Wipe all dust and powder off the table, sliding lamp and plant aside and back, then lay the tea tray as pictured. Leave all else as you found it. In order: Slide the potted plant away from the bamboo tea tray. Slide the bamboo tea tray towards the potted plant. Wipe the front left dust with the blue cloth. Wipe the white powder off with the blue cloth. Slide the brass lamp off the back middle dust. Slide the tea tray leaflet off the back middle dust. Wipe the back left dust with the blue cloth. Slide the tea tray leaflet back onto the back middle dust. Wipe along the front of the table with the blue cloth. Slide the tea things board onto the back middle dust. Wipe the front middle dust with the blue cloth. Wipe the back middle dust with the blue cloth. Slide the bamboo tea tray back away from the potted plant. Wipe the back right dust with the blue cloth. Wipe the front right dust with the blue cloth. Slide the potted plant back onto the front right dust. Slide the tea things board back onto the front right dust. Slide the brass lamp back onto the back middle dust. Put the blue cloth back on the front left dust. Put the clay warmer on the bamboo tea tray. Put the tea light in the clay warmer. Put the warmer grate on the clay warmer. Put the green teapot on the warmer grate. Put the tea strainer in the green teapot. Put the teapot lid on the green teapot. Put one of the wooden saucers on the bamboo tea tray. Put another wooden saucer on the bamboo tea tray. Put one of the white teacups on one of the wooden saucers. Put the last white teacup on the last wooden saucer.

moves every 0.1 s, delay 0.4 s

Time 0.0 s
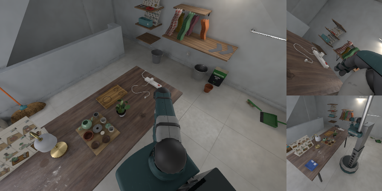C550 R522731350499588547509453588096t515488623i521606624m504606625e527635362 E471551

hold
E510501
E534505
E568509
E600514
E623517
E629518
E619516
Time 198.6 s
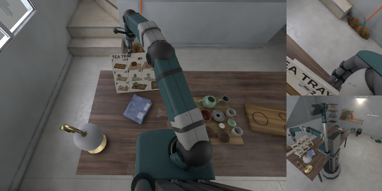C560 R476644420496589455494545589030t515524625i521570625m505570625e516574335 E500560

R516487468507499502500
R518502467507497501500
R518521472508493499500
R517537479510491498500
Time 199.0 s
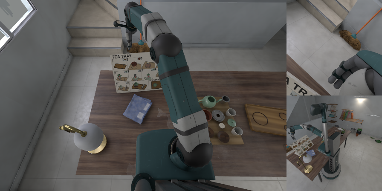C560 R478633421491594468493532595030t515524625i521570625m505570625e520559326 E500560

R516544483511490498500
R516545484511490497500
R515544484511491497500
R513538486510492497500
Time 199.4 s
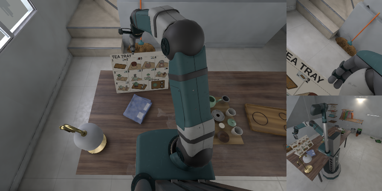C560 R485637409492597479486520597030t515524625i521569625m505570625e525546315 E500560

R509527490507494498500
R506516494504497499500
R503507498
hold
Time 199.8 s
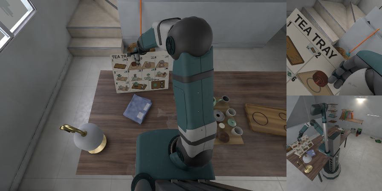C560 R491655402498600494473505596030t515524625i521569625m505570625e526546314 E500560

R500501501500500500500m499501501
hold
hold
B497500502
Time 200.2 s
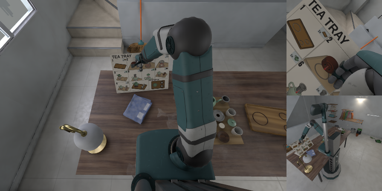C560 R493661401500600500469500595029t515524625i521569625m505569625e526546315 E500560

Rm500502500 B488500506
B475500512
B463499518
B452499524
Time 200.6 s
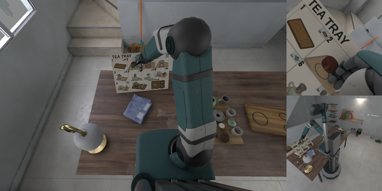C560 R493661401500600500469500595029t515524625i521569625m504568625e526547315 E500560

R500499499m500499500 B444499526
R500499499 B438498528
B435498531
B435498530
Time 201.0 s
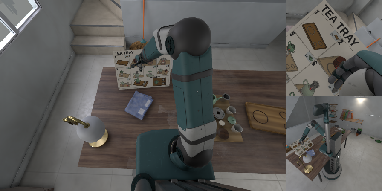C560 R493661401500600500469500595030t515524625i521569625m504570625e525547312 E500560

B439498528
B445499526
B454499520
B465499516
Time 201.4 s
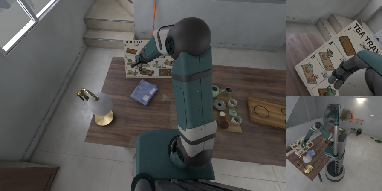C560 R493661401500600500469500595030t515524625i521569625m504569625e525547312 E500560

R501501501 B478500511
B489500503
B489500496
B478500489
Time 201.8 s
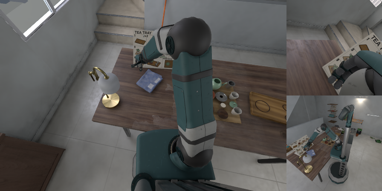C560 R493661401500600500469500595030t515524625i521569625m504569625e526547314 E500560

B463500482
B451501476
R501499499 B445501473
B446501473
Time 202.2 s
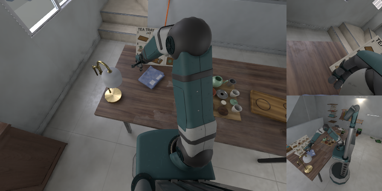C560 R494662400500600500469500595030t515524625i521569625m504569625e526547314 E500560

B452501477
R500500501 B463501481
R499500501 B477500490
hold
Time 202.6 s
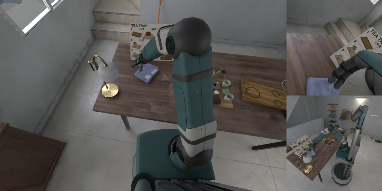C560 R494661401500600500469500595030t515524625i521569625m504569625e526547312 E500560

hold
hold
hold
hold
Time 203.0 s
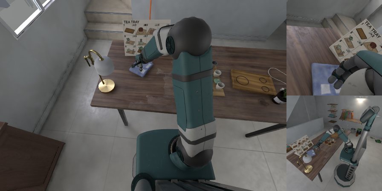C560 R493661401500600500469500595030t515524625i521569625m504569625e526547316 E500560

hold
hold
hold
R500502503t500496500i500504500m500505500
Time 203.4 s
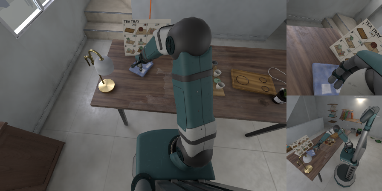C560 R493661401500600500469500595030t515524625i521569625m504569625e526546315 E500560

R500504507t500484500i500516500m500517500
R501506510500501500500t500472500i500527500m500523501
R501507512t501470498i500531498m500529500
R501509515501501500500t500478498i500520498m500522499
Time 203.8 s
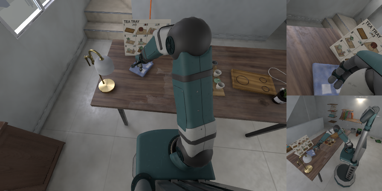C560 R493661401500600500469500595030t515524625i521569625m504569625e526546315 E500560

R501511517501501500500t500489498
R501511518i500502500
R502511519501501500500
R502512519501502500500
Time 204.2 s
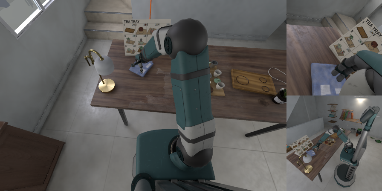C560 R494664405500600500470500595089t515495624i521601625m504598626e525550319 E500560

R502512519
R501512520
R501512520501501500500
R501512519
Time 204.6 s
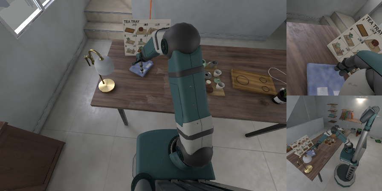C560 R494669413500600501471499596096t515488623i521606624m504606625e525557325 E500560

R502511519501502501500
R502511519
R502512519501501500500
R501512520
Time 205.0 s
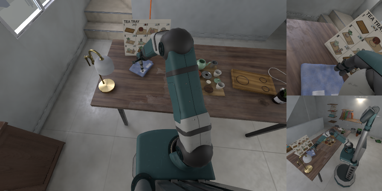C560 R495674421500600501473499596096t515488623i521606624m504606625e524564331 E500560

R501512520501501500500
R502512519
R502511519501501500500
R501511519
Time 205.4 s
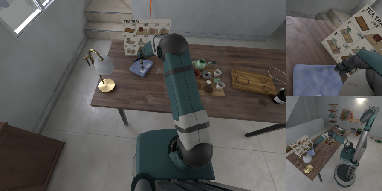C560 R495679430499600502475498597096t515488623i521606624m504606625e524572336 E500560

R501512519501501500500
R501511518
R501509516501501500500
R501507513
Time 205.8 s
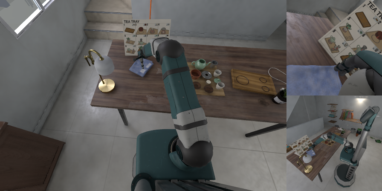C560 R496683437499600502476498597096t515488623i521606624m504606625e524579340 E500560

R501506510
R501505507
R501503505
hold
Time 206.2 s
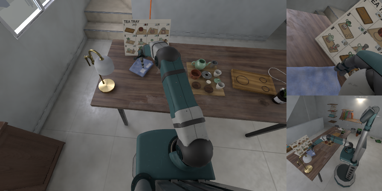C560 R496688445499600503477497597096t515488623i521606624m504606625e524590344 E500560

hold
hold
hold
hold
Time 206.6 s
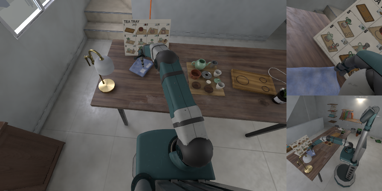C560 R496690448500600503477497597096t515488623i521606624m504606625e524594345 E500560

R501500501
hold
hold
hold
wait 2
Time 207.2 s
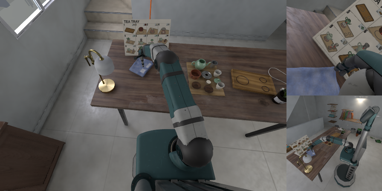C560 R496690448500600503477497597096t515488623i521606624m504606625e524594345 E500560

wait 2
R497512499497500500500
R495524498495500499500
R495530499495499499500
R497528499497499499500
R498524499
R501520498
R510511489500501500500
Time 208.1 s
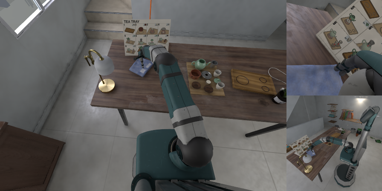C560 R495697447500600498477502597096t515488623i521606624m504606625e523602346 E500560

R522505477500503500500
R532503465499504500500
R538503459499505500500m500498501
R540503456498505500500
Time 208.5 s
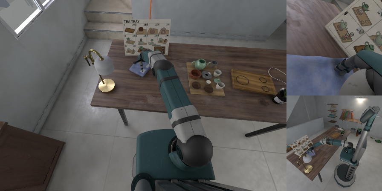C560 R495706447501600497476503597096t515488623i521606624m504607625e523606347 E500560

R542503456498506500500m500497502
R541503458498506500500
R539503465498506499500t500499500i499498501m499496501
R531503487498505499500
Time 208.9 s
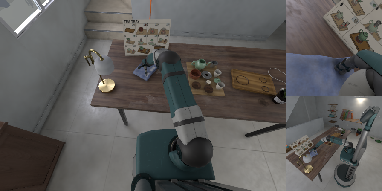C560 R506706435500600498481502598096t515488623i521607624m504608625e527592346 E500560

R522503512498504500500
R515503535498503500500m499497500
R511503547498502500500m499499500
R511503539498502500500
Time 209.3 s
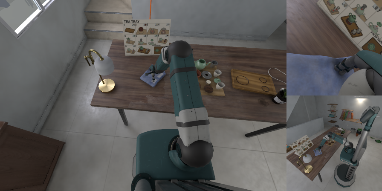C560 R523706418500600499490501599096t515488623i521606624m505607626e535579343 E500560

R515503520499502500500i500501499m500502500
R523503493499504500500t500502500i500502499
R532503472499505500500m499502500
R541503462499507500500t500501500m499501501
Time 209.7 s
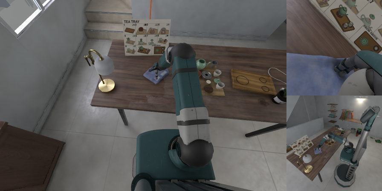C560 R528706433500600497494503600096t515486623i521604625m504603625e538589346 E500560

R544503465499508500500
R542503480498507500500m499498501
R534503498498506500500i500498501
R512503518498502500500t500501500
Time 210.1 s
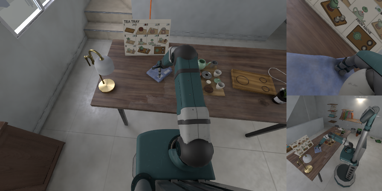C560 R538706428500600498500502600096t516489623i521607623m504607625e544583344 E500560

R490503533499498500500i501498500
R479504543501496500500t500502500
R478505549504496500500t500503500
R482503549506496500500t500504500i501499500m501501500
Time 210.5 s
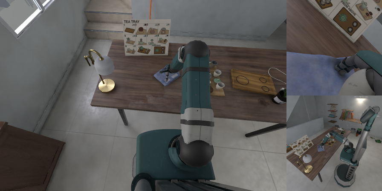C560 R553706423500600498509502600096t516488623i521606624m504606626e549583344 E500560

R485501544507497500500i500497501
R488500524507498500500t500503501i500494502m501502500
R491499500506499500500i500493502
R492500473504499500500t502503501i500493502m501502499
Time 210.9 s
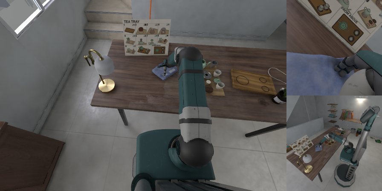C560 R546706439500600501504499600096t515489623i521605624m503605626e546592347 E500560

R492502454t503502501i500503500
R493502443500499500500i500507499
R494503441500499500500t503498500i500507498m499499500
R493503441500499500500t502497499i500504499
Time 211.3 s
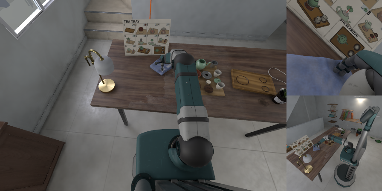C560 R541705448500600510501490600094t514493623i521598626m504606626e543595348 E500560

R493503440499499500500t502496499
R493503440499498500500
R493503440
R493503440500498500500
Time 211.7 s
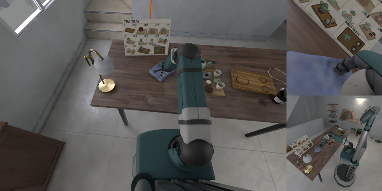C560 R539705429500599511500489599094t515496624i521604625m505607625e543583344 E500560

R493503440500498500500
R493503440500498500500
R493502441500498500500
R492502441500497500500
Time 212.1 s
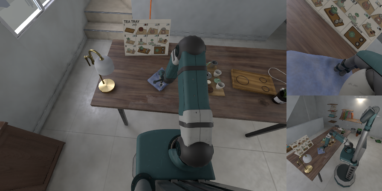C560 R536705405500599511498489599095t517495624i521604625m504606625e541573340 E500560

R490503442500496500500
R480503450500493500500
R469502464500490500500
R460502486500489500500
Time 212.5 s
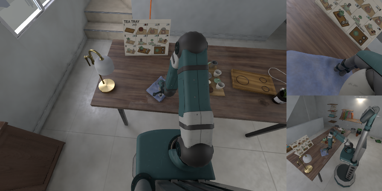C560 R533705380500599511495489599094t517495624i521605625m504606625e539568337 E500560

R460502508500490501500
R474502532
R492502548501501501500
R503501557501504501500
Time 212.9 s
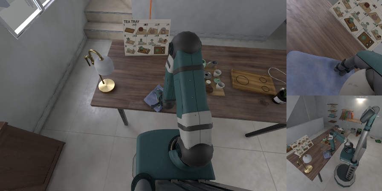C560 R523705360499599510483490598096t515494623i521605625m504606625e529568335 E500560

R506501557501505501500
R506501547t499503500
R505501534501502500500t498503500
R504501518
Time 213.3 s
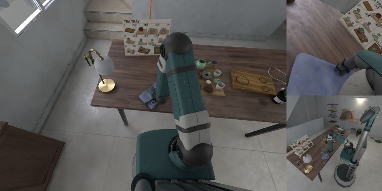C560 R515705374498600509479490597096t518490623i521605625m504606625e528568335 E500560

Rt498503501
R501501501502500500500
Rt498503501
hold
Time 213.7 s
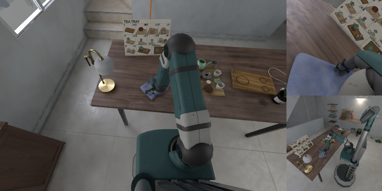C560 R517705391498600509483491598096t517491622i521605625m504606625e530570337 E500560

Rt497503500
hold
hold
hold
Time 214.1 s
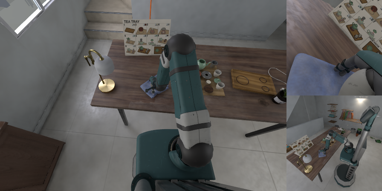C560 R518705392498600510483490598096t516492623i521605625m504606625e531570337 E500560

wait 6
Rt497502500
hold
hold
R491502501501498500500
R476502502501495500500t498501501
R463502496501492500500t501501501
R457501486501490500500t504502501
R464501470501491501500t505502501
R477502454501493501500t506501501
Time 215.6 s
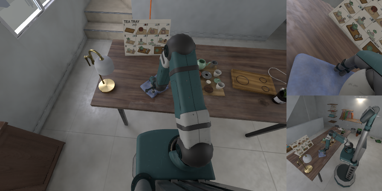C560 R515705392498600510482490598096t512492622i521605625m504606625e528571337 E500560

R488502445500494501500t507500500
R492503443499494500500t507499500
R502504452497496499500
R515505468495501498500
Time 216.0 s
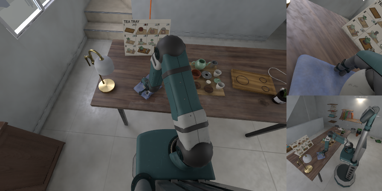C560 R500705384497599510469490595096t511494623i521605625m504606625e520569334 E500560

R529505481493506498500
R539504490492510498500
R548503493494513498500
R555502492496515499500t498499500m500499501
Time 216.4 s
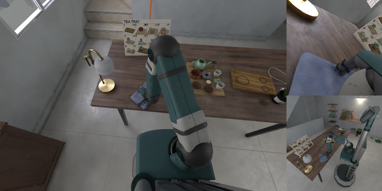C560 R499705365498600508463492592094t517496623i521605625m504606625e516567331 E500560

R555502494501515500500t497499500i499501500
R550502498507514500500t497499500
R549502501509514500500t497499500
R552500501508515500500t497500500
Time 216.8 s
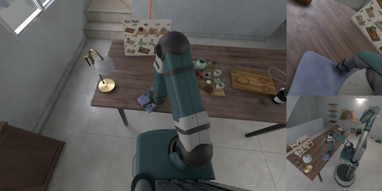C560 R516706359500600498477502597096t520494623i522606624m505608625e528565333 E500560

R547500510505513499500t496501500m499499500
R536502525502509499500t495501500
R524502542501505499500t495502500
R515501552t496503500m500501500
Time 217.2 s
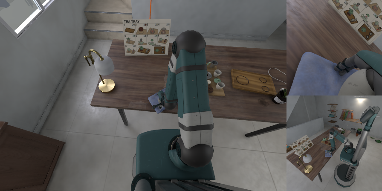C560 R536706359499600507498493600096t519492623i521606624m505606626e543568337 E500560

R510501557
R508501558
R507501558
R507501559t501503501
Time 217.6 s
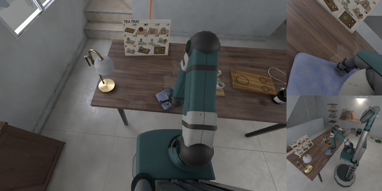C560 R548705371500600509509491599096t515490623i521606624m504605626e549568336 E500560

R507501558
R506501558t502503501
R506501558
R506501559t502504501
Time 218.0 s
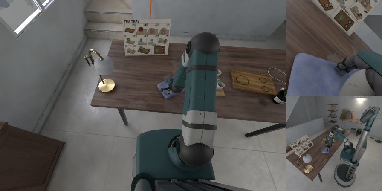C560 R551706395501600509509491599096t513491622i521606624m504606626e550571339 E500560

R506501558
R506502558t502503501
R507502558502501500500
R508501557
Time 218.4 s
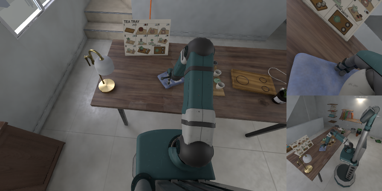C560 R554705419501600509509491599096t514490622i521606624m504606626e550580343 E500560

R518501546502502500500
R532502529502504500500
R537502505502505500500
R534502481502505500500t498503500
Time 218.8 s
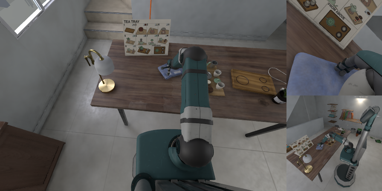C560 R557705443501600509510491599096t516489622i521606624m504606626e551596348 E500560

R523502462502504500500
R509502449501503500500t497501500
R499502442t497500500
R496503441
